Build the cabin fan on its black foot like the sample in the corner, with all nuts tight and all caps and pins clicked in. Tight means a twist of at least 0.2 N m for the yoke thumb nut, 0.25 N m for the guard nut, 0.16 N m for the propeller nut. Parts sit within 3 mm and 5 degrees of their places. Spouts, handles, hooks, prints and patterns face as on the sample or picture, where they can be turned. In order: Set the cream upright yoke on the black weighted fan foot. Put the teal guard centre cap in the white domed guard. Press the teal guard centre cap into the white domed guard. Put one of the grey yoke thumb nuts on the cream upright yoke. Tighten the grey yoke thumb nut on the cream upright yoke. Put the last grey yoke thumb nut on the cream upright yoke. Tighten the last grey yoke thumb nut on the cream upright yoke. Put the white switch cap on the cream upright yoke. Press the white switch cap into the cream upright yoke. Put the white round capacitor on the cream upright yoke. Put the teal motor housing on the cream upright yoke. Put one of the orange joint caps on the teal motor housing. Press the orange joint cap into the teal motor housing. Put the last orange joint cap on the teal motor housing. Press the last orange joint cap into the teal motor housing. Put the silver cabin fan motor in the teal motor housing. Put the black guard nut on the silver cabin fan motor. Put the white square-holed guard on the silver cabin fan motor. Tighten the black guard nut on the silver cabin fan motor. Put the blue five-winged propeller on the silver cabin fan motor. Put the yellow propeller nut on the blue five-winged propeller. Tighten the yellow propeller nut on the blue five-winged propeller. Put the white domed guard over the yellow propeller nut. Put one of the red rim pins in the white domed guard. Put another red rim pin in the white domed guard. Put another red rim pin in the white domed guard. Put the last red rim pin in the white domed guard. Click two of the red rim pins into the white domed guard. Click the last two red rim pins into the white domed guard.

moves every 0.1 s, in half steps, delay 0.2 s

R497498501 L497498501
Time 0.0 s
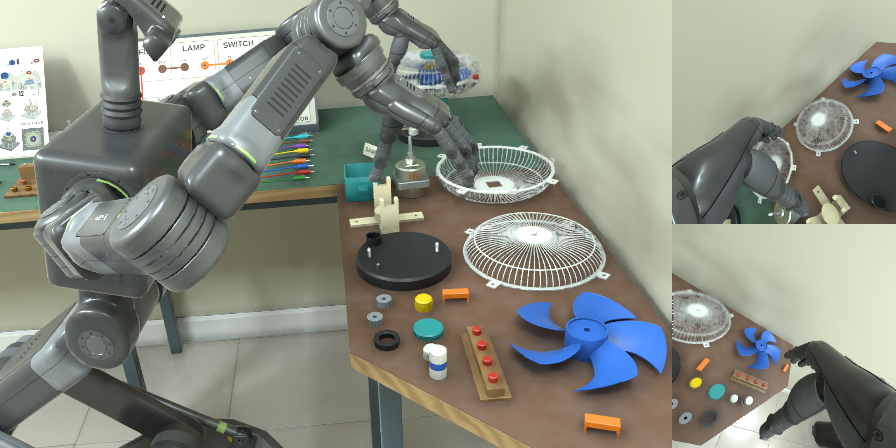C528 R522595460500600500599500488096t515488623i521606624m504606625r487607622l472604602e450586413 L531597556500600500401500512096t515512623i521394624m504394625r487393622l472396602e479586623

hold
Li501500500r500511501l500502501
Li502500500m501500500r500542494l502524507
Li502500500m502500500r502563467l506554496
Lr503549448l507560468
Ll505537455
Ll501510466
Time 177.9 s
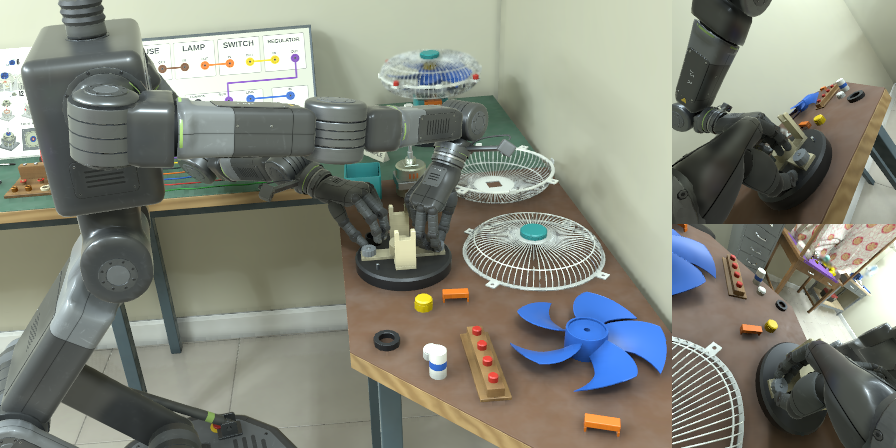C528 R536661529500600500434500425015t511531624i525559625m506562625r490543556l478542551e493594504 L506659533545582466434557550029t515475625i524431625m506431626r490460566l479461560e417648619

hold
Rt511529489i497487495m500487495
R496498500503486499500t504513497i499494498m500495498
R496498500503472499500t499500500i501500500m500501500
R497498501502444501500t499499500i500501500
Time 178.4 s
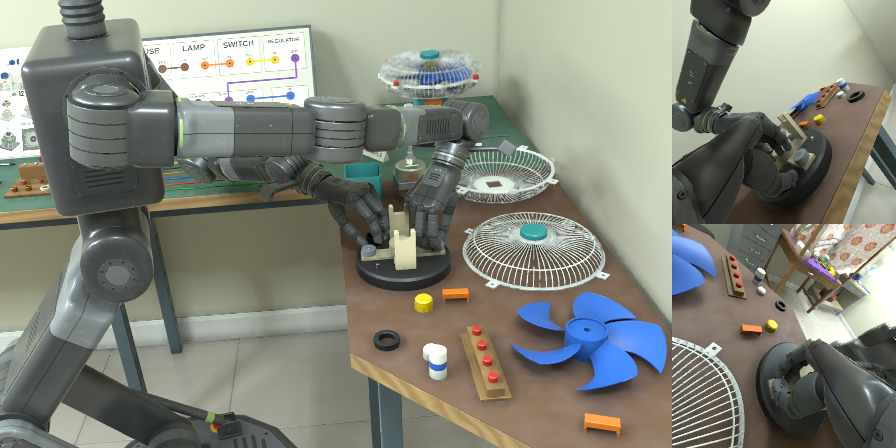C528 R536661529500600499434500425016t512530624i524559625m507562625r490543556l478542551e493594503 L506659533545582466434557550029t515475624i524431625m506431626r490460566l479461560e417648619

R497498501500416500500t499499499i500502500m500502500
R500498500501398498500t499499499i499502499m500503500
R501498498500396500500t500496499i499504499m500505500
R501498498500396500500t502496500i499506500r500500503l500500503
R500498500500398500500t503498501r500498506l501498505
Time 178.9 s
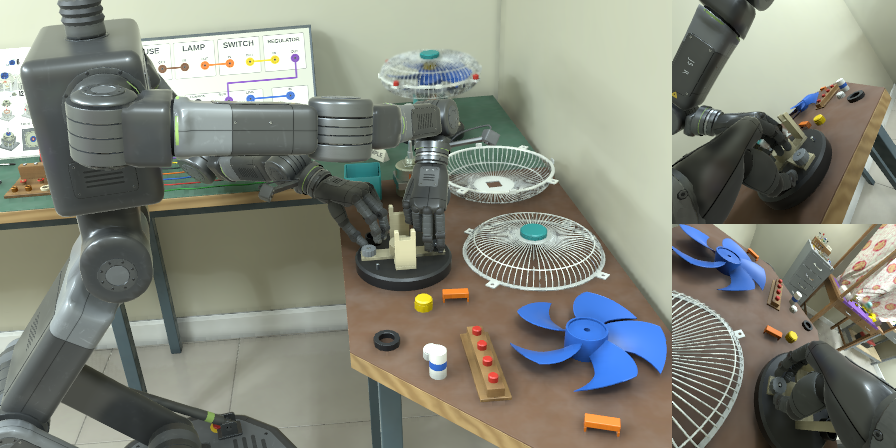C528 R535660529501600500493500400022t511527624i525563625m506565625r490543556l478542551e497588491 L506659533545582466434557550029t515475624i524431625m506431626r490460566l479461560e417648619

R498498499502398501500i500502501r500496505l501497504 Lt500517501
R498498499502400501500t502501500r500498505l500498504
R498498499500432500500t501501500r500499504l500499504
R498498499500470500500l500500503
Rr500500502
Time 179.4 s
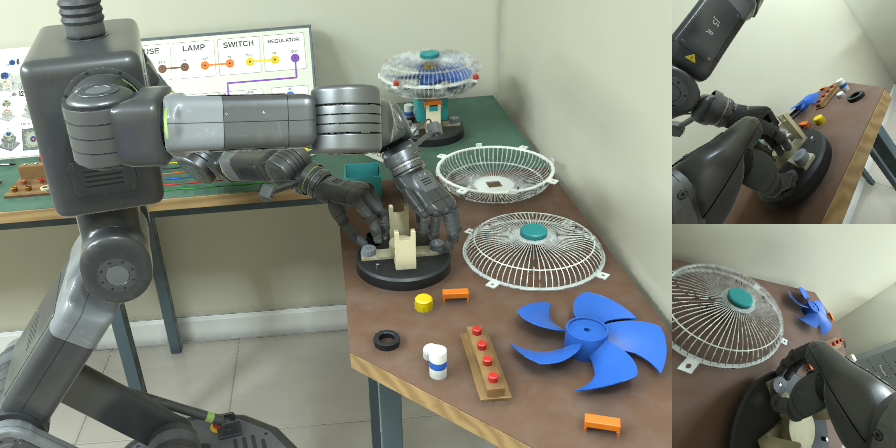C528 R535660529500600500574501433029t514525624i524568626m506568625r490540563l478539557e498580475 L506659533545582466434557550029t515475624i524431625m506431626r490460566l479461560e417648619

L497514501
R499498502
hold
Rt500502500i500497500m500498500
Rt500505500i500493500m500495500 Lt500516500
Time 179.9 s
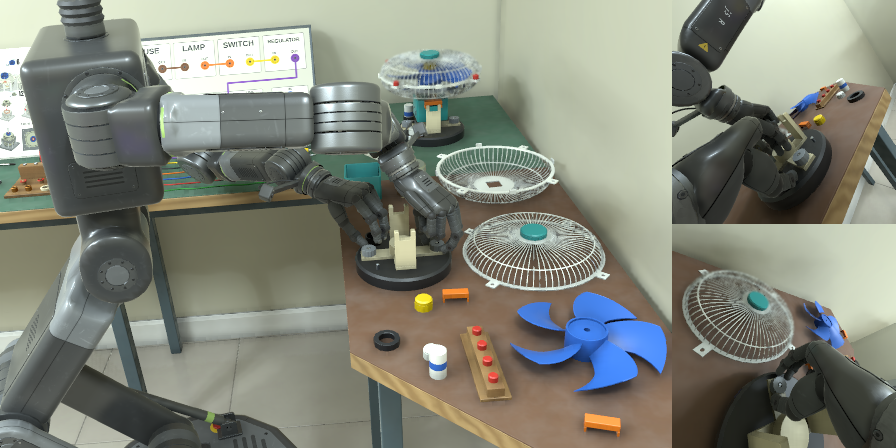C528 R535660529500600500578501438028t515525624i524568626m506568625r490540566l478539559e498580474 L506659533545582466434557550029t514475624i524431625m506431626r490460566l479461560e417648619

Rt500505500m500495500
Rt500505500i499493500m500495500
Rt501500500i499498499m500495500
Rt501504499i499495498m500498499 Lt501516502
Rt502517495i498489497m500493497r500500498l500500499 Lt501515502
Rt503529489i498484495m499488494r500500497l501500497 L497514501
Rt504533486i497482493m499486493r500500497
